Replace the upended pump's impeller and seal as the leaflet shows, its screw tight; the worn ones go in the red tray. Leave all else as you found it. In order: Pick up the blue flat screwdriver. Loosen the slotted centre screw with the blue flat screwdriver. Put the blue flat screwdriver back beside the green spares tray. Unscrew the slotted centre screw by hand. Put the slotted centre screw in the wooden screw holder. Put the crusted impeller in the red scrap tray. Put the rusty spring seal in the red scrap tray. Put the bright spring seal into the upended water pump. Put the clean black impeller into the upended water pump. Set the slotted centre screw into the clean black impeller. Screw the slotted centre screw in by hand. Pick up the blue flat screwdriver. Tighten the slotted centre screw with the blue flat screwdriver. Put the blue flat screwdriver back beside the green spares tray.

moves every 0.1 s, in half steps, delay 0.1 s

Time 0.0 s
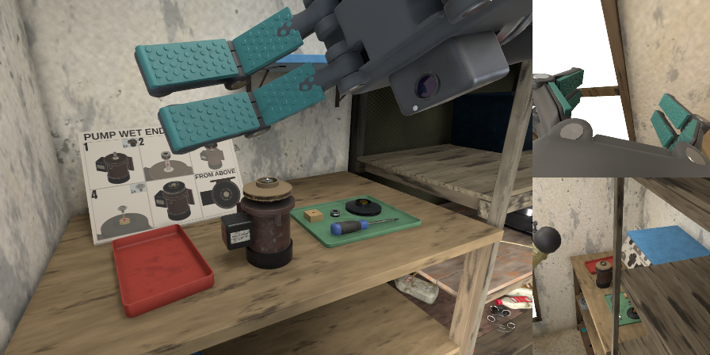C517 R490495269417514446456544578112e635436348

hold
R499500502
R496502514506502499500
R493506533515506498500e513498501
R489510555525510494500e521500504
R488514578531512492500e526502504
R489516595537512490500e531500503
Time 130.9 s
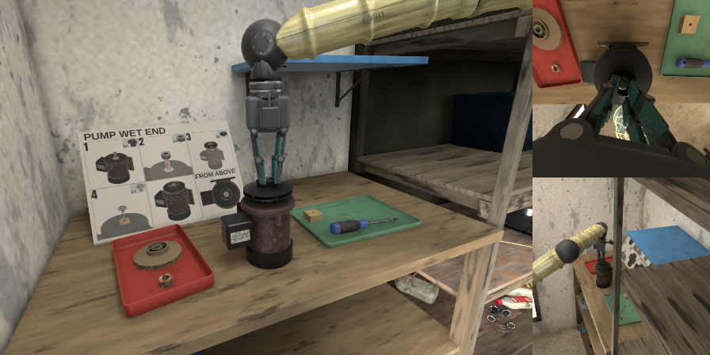C517 R497542386500600500598500520017e612462362

R510500506500398500500
R510500511500396500500
R507502511500398500500
R504500512501398498500
R502500511501398498500
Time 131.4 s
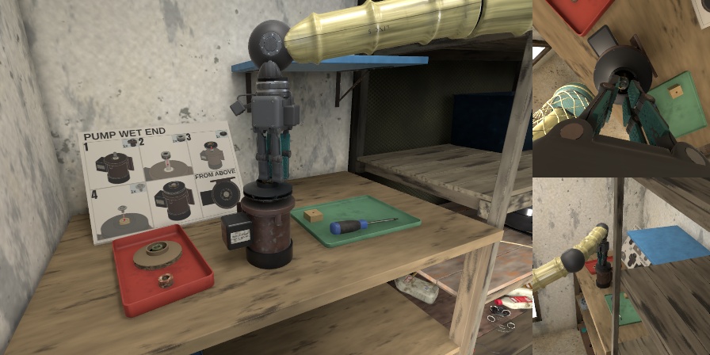C517 R500542389500600500538500592017e617471369

R498500511500398500500
R497500512500398500500
R494500513500398500500
R492500509500396500500
R490500508500396500500
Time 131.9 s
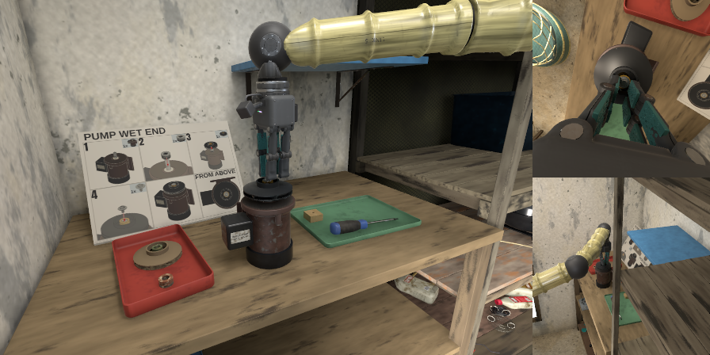C517 R499542392500600500445500584017e617480373

R490500505500398500500
R488500504501398498500
R486500500501398498500
R487500499500398500500
R486500496500398500500
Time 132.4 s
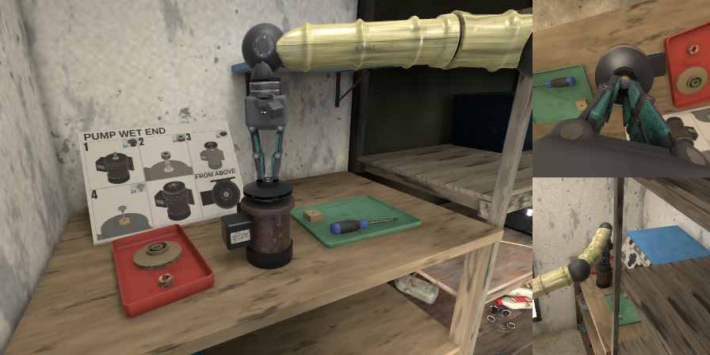C517 R496542394501600500400501500017e614486374

R488504493500398500500
R489504491502402501500
R493504493500424500500
R498502496500454500483
R498502499500478500500
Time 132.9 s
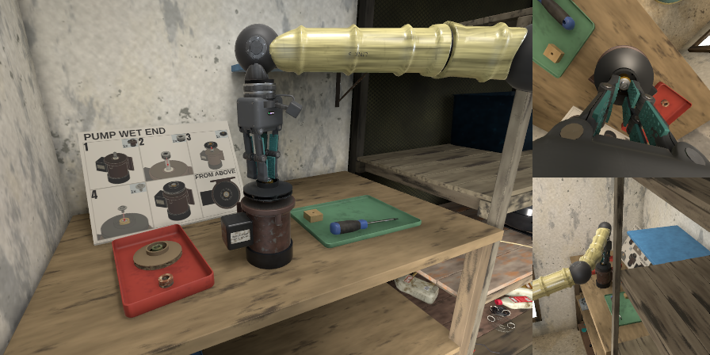C517 R493542392501600500437500422017e611491375

R500500500
hold
hold
hold
R502500504500524500500
R506500506500552500500
